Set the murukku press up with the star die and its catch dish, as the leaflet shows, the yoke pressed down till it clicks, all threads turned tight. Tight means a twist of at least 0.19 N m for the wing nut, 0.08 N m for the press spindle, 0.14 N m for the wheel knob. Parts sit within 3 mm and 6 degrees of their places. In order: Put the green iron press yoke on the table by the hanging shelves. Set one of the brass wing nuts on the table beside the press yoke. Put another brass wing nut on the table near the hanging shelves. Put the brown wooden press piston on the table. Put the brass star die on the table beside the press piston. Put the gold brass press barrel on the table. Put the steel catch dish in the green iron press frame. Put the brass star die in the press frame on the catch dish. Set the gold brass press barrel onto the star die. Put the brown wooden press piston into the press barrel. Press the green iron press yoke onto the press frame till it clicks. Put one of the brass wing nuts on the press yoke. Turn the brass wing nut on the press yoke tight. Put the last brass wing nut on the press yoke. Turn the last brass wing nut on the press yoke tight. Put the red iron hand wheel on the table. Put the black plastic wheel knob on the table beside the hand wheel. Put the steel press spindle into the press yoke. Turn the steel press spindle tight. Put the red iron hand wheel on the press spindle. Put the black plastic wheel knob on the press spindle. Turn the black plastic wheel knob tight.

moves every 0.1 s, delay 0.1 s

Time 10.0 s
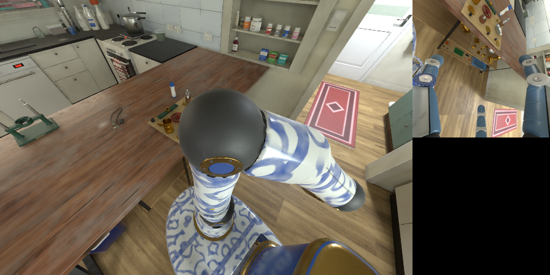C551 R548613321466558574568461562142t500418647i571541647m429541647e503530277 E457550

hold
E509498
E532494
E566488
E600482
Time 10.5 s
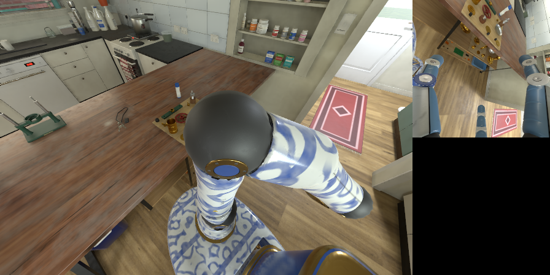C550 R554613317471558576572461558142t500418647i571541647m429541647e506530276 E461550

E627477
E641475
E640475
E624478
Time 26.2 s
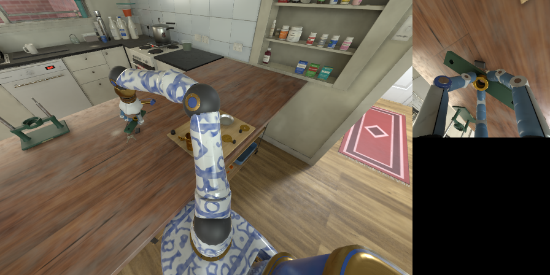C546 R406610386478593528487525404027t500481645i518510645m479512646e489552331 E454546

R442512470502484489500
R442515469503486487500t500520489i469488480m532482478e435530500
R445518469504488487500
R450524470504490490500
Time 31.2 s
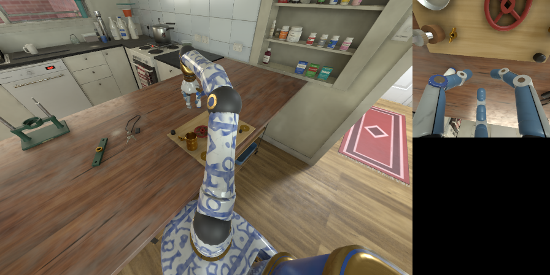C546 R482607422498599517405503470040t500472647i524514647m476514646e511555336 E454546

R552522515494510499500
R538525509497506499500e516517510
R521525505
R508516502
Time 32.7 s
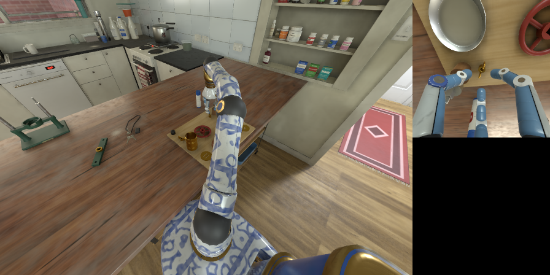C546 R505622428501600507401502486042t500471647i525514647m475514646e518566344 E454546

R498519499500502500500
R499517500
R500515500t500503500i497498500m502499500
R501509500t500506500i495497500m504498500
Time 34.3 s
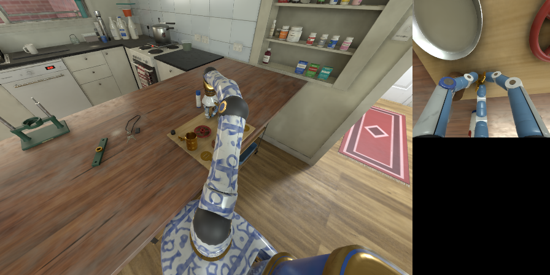C546 R505632427502600507401502489015t500485647i512507646m486509648e520566344 E454546

R500484499t500517493i483490491m514490491
R500479499m514488491
R500477500m515488490
R500477500i486490491m515487490
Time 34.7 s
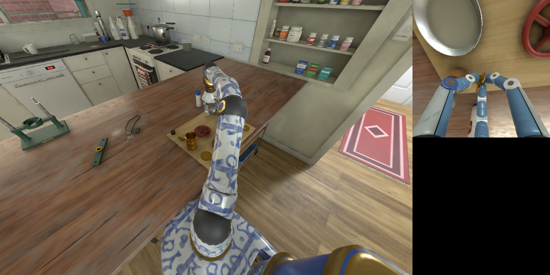C546 R505626427501600507401502489012t500487647i509507646m486510647e519565343 E454546

R499479500t500516492
R499487500i485489490
R500496500m516487490
Ri484489489m516487489
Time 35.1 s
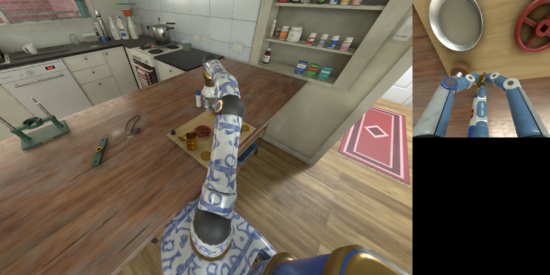C546 R505619427502600507401502489011t500487647i509506646m486510647e517565343 E454546

Rt500517491m517486489
Ri484488489
Rt500518490i483488488m517485488 B500507500
Rm518485488 B500518500
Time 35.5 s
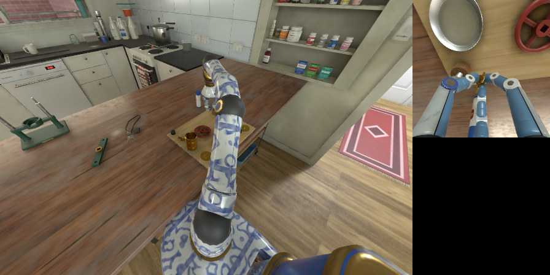C546 R505619427502600507401502489011t500487647i509506646m486509646e517565343 E454546

Rm518485487 B500531500
Ri483487487 B500541501
Rt500519490i482487487m519484487 B499549500
B499553500
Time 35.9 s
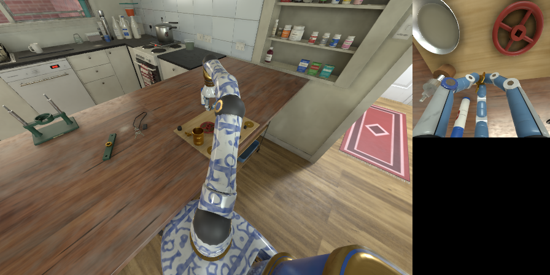C546 R505619427502600507401502489011t500487647i509506646m486509646e519565345 E454546

B499554500
B500551501
B500546501
B500537500
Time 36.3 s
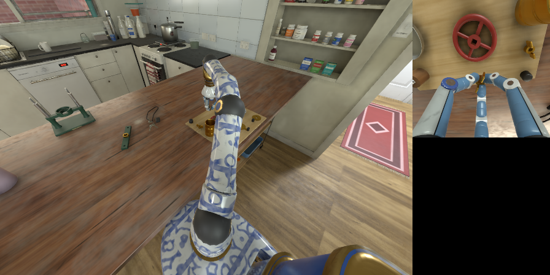C546 R505619427502600507401502489011t500487647i509506646m486509646e519565345 E454546

B500525500
Ri483486487m518483486 B500511500
hold
hold
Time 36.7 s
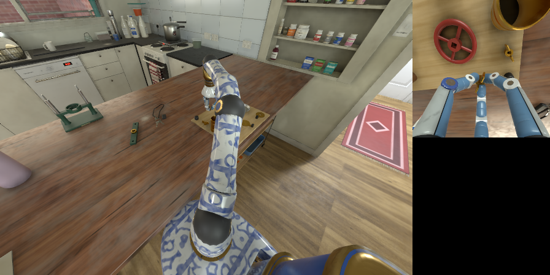C546 R505619427502600507401502489011t500487648i509505646m486508646e517565343 E454546

hold
hold
hold
R485494495500499500500
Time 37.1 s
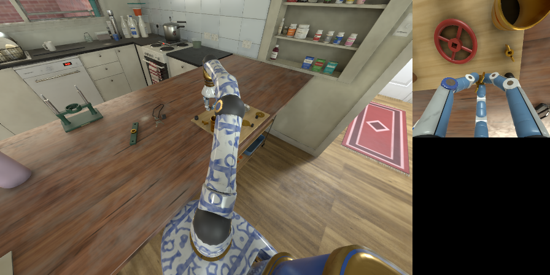C546 R505619427502600507401502489011t500487648i509505646m486508646e517565343 E454546

R467489489501498500500
R450488484505494500500
R442490481509490501500
R437492479512486502500
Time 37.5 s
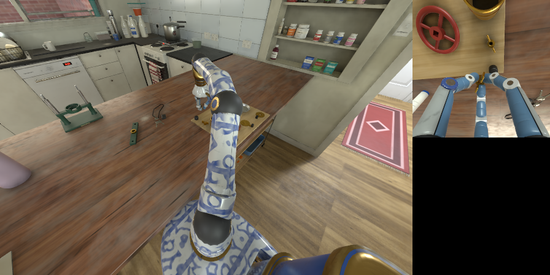C546 R490615423501599511401503483011t500486648i509505646m486508646e514559340 E454546

R435494479514484503500t499520489i484487488m517484488
R435497478514483504500e493478473
R436498477513482504500e493484479
R436499477509481502500
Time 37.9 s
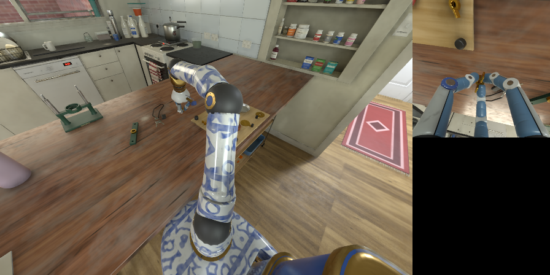C546 R463614415493595530408505462011t500487648i509505646m486508646e510548328 E454546

R437500477504480500500
R437502476502480499500
R437503474501480499500
R438503473499480498500
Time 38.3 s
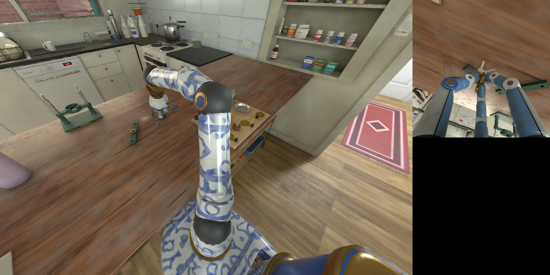C546 R433614403483593532425509435011t500487648i509505646m486508646e501547327 E454546

R439504472497481496500
R439506471494481493500
R440508470491482490500
R440512470489484489500
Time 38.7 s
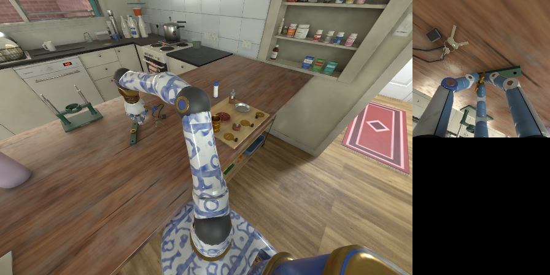C546 R410616393484596522443509418011t500487648i509505646m486508646e489552332 E454546

R442515469489486489500i485487489m517483488
R448521469492488491500
R456527471496491494500
R470529479t499521488
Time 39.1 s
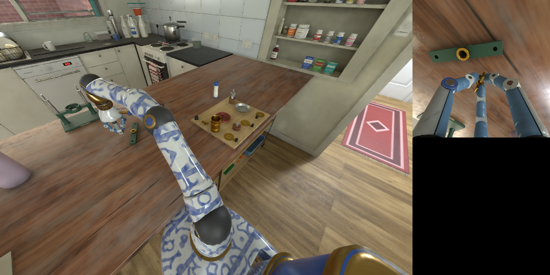C546 R388623379496600506461504408011t500486648i509505646m486508646e462570335 E454546

R483528489500498500500
R494520497e501506506
R499513499
R500509500
